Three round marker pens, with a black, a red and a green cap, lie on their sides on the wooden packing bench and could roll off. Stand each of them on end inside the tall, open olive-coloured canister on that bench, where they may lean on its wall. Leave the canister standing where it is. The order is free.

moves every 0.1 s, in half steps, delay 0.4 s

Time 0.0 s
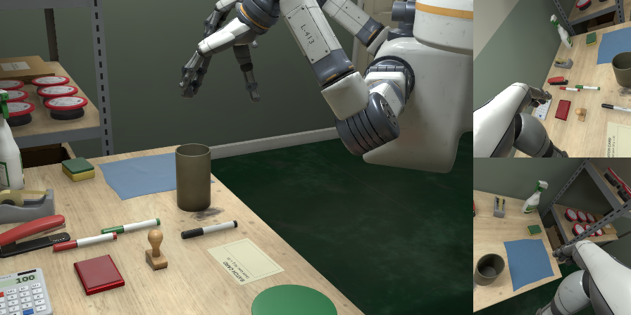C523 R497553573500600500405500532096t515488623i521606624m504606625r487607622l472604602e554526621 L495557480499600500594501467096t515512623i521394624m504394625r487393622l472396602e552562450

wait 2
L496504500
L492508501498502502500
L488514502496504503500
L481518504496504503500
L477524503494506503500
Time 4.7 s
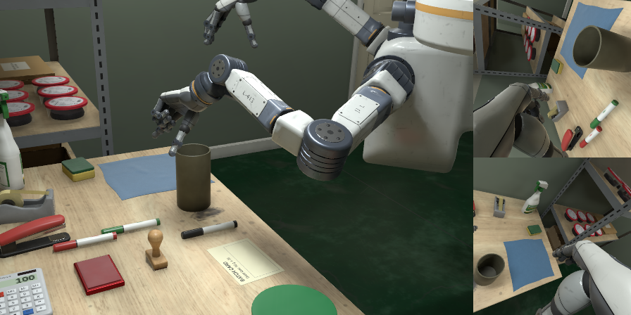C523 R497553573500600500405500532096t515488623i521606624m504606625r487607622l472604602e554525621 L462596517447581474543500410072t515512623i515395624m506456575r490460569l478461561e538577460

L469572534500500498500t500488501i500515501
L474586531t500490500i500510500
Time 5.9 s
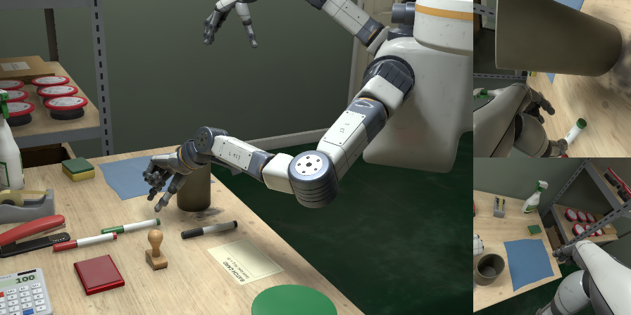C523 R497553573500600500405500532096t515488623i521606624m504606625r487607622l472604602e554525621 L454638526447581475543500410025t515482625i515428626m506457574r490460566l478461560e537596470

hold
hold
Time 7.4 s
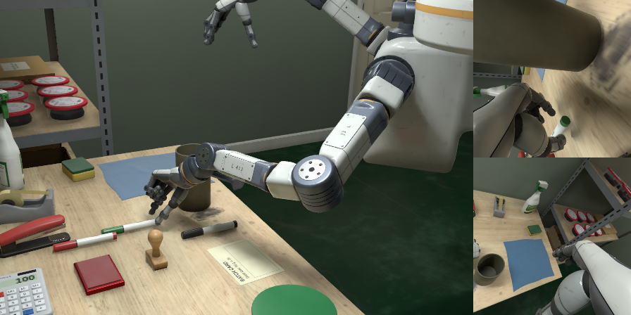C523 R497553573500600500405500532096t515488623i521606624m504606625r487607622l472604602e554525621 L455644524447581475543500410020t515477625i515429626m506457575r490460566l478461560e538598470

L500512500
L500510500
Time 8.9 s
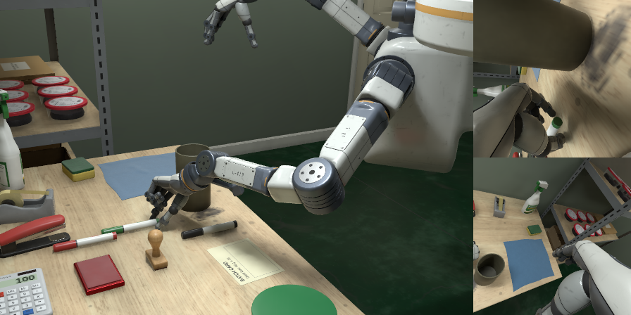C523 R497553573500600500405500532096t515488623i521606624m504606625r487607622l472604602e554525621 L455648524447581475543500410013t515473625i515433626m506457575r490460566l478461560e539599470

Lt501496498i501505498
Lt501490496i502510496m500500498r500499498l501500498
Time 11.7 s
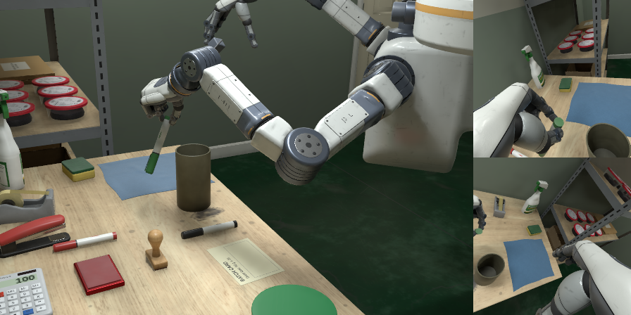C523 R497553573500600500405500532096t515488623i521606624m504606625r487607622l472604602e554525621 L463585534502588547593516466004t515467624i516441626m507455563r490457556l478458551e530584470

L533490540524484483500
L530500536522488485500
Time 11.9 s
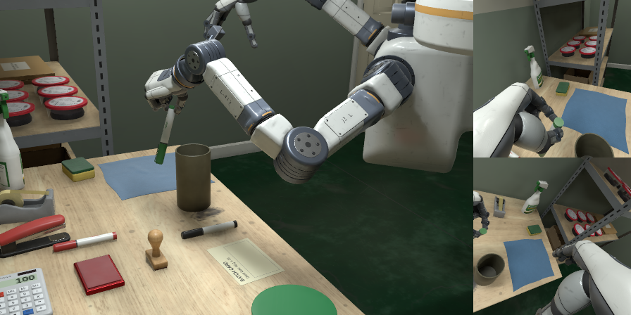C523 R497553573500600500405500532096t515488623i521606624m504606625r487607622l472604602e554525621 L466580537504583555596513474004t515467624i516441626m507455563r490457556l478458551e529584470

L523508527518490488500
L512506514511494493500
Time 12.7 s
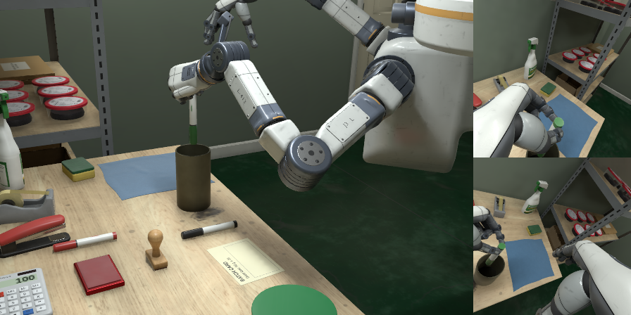C523 R497553573500600500405500532096t515488623i521606624m504606625r487607622l472604602e554525621 L475577549506565575600500491004t515467624i516441626m507455563r490457556l478458551e531588470

L499568494e533516480
L502580498e534520484
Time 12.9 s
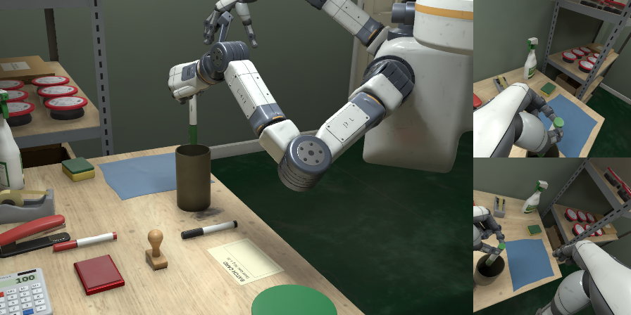C523 R497553573500600500405500532096t515488623i521606624m504606625r487607622l472604602e554525621 L475578549507565576600500491004t515467624i516441626m507455563r490457556l478458551e532588469

L502588498500498500500
L500590498
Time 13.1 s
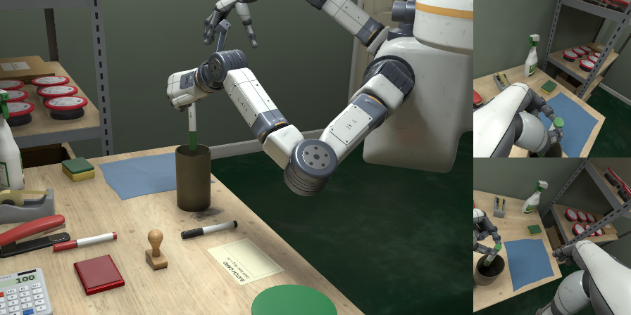C523 R497553573500600500405500532096t515488623i521606624m504606625r487607622l472604602e554525621 L474583547507564577600499491004t515467624i516441626m507455563r490457556l478458551e535590467

L500586498
L502566500500500500500
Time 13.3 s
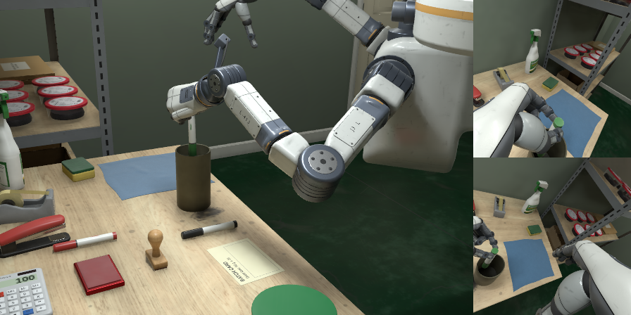C523 R497553573500600500405500532096t515488623i521606624m504606625r487607622l472604602e554525621 L474592547507564576600499491004t515467624i516441626m507455563r490457556l478458551e539592465

L502542500
L500518500
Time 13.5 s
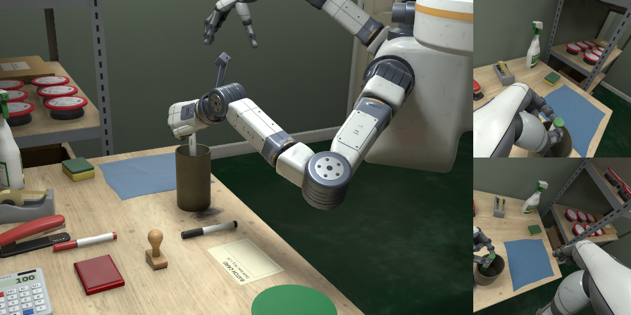C523 R497553573500600500405500532096t515488623i521606624m504606625r487607622l472604602e554525621 L474602546507564577600499492004t515467624i516441626m507455563r490457556l478458551e543595465

hold
hold
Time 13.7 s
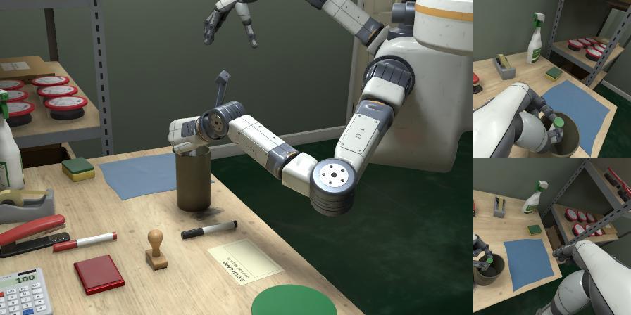C523 R497553573500600500405500532096t515488623i521606624m504606625r487607622l472604602e554525621 L474610546507564577600499492004t515467624i516441626m507455563r490457556l478458551e545598465

hold
Lt500493498i501508498
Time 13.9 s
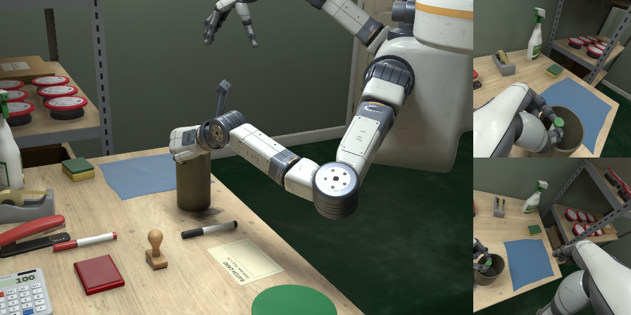C523 R497553573500600500405500532096t515488623i521606624m504606625r487607622l472604602e554525621 L474612546507564577600499492004t515467624i516441626m507455563r490457556l478458551e546599465

Lt499500500i500501500
Lt500502500i500498500
Lt501504500i500496500
Lt501504500
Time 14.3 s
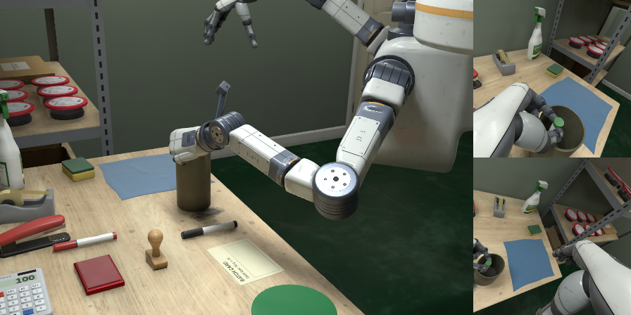C523 R497553573500600500405500532096t515488623i521606624m504606625r487607622l472604602e554525621 L474612546507564577600499492004t515467624i516441626m507455563r490457556l478458551e546599465

Li499497500
Lt500501500i500497500m500501505r500502504l500502504
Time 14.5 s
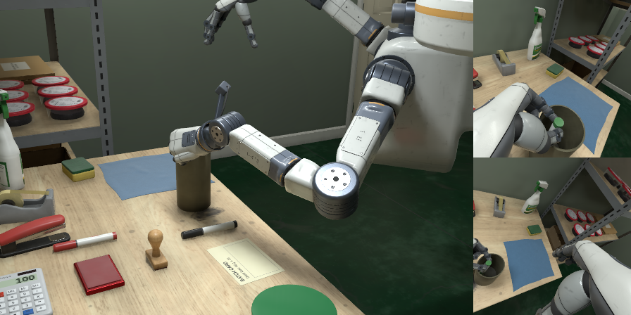C523 R497553573500600500405500532096t515488623i521606624m504606625r487607622l472604602e554525621 L474612546507564577600499492006t515468624i515440626m507455563r490457556l478458551e546599465

Li500498499m500501504r500501504l500501503
Lm500501508r500502507l501502506
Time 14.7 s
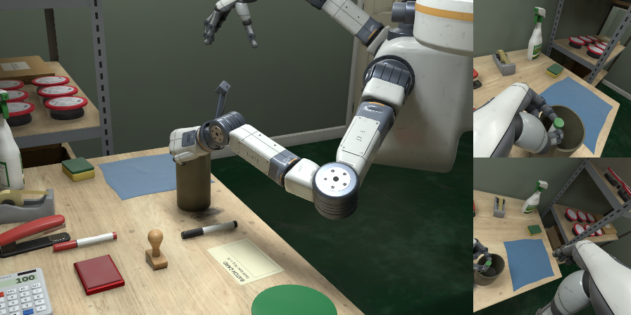C523 R497553573500600500405500532096t515488623i521606624m504606625r487607622l472604602e554525621 L474612546507564577600499492009t515470624i516438626m507455563r490457556l478458551e546599465

Lm500500505
Lr500500504l500500503
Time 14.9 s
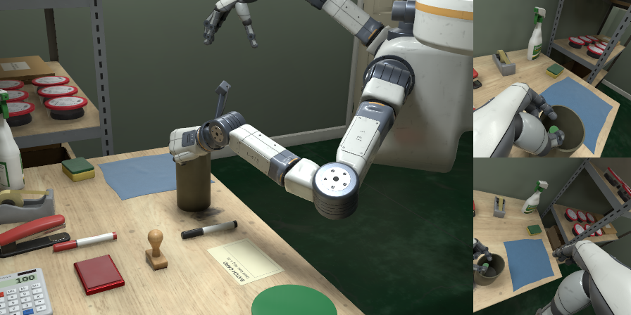C523 R497553573500600500405500532096t515488623i521606624m504606625r487607622l472604602e554525621 L474612546507564577600499492012t515472624i515436626m507455563r490457556l478458551e546599465

Lm499500502r500500502l500500502
Lm499500502r500500502l500500502
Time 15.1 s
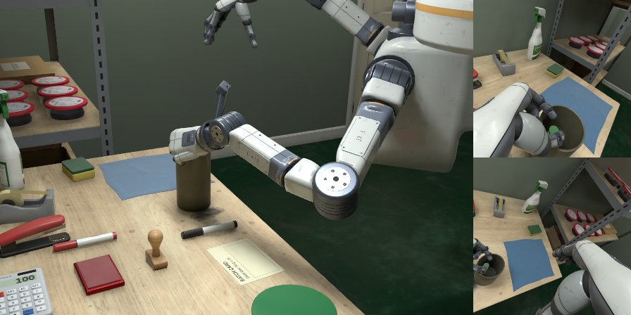C523 R497553573500600500405500532096t515488623i521606624m504606625r487607622l472604602e554525621 L474612546507564577600499492012t515472624i516435625m507456567r490459559l478460554e546599465

Lm500500502l501501502
Lm500500502r500500502
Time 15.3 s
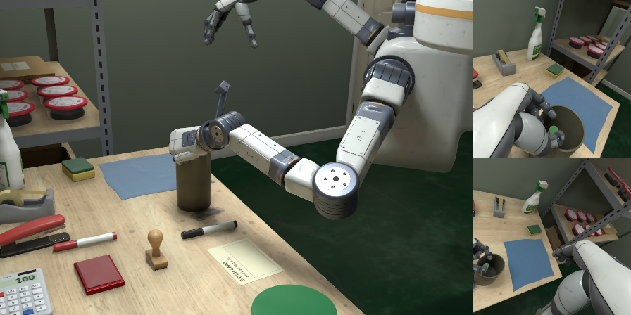C523 R497553573500600500405500532096t515488623i521606624m504606625r487607622l472604602e554525621 L474612546507564577600499492012t515472624i516434625m507456570r490460563l479461557e546599465

L500488498500502500500m500500502
L500468496498506502500
L499454494493512505500t500506500i500495500
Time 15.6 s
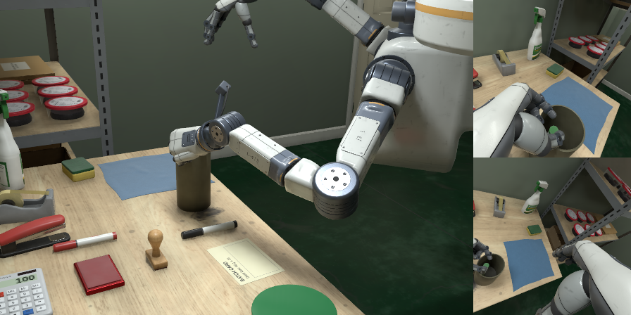C523 R497553573500600500405500532096t515488623i521606624m504606625r487607622l472604602e554525621 L474612546507564577600499492012t515472624i516434625m506457572r490459565l479461559e546599465

L497450490487522508500
L496454481485528510500
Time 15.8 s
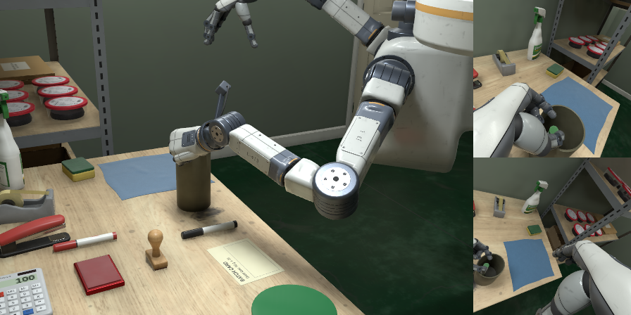C523 R497553573500600500405500532096t515488623i521606624m504606625r487607622l472604602e554525621 L474611546507564577600499491012t515472624i516434625m506457573r490459566l479461559e546598465

L497460473484530512500
L498468468482530512500
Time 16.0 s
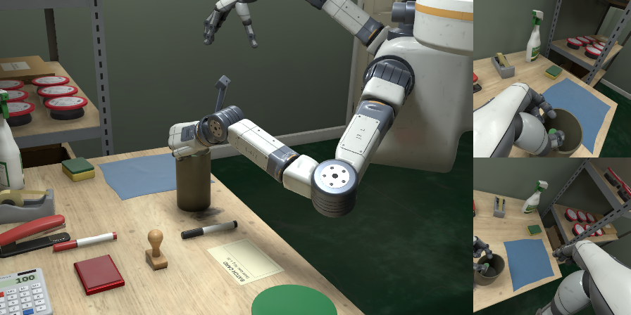C523 R497553573500600500405500532096t515488623i521606624m504606625r487607622l472604602e554525621 L474606546509566575599501487013t515473624i516433625m506457574r490459566l479461559e544596464

L499478462482530512500
L497490459484530512500
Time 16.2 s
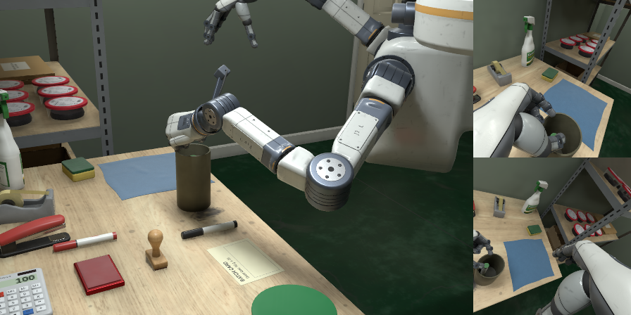C523 R497553573500600500405500532096t515488623i521606624m504606625r487607622l472604602e554525621 L474601543514570570597503477019t515477624i516430625m506457574r490459566l479461559e541593465

L497500457484530512500
L499508458484530512500
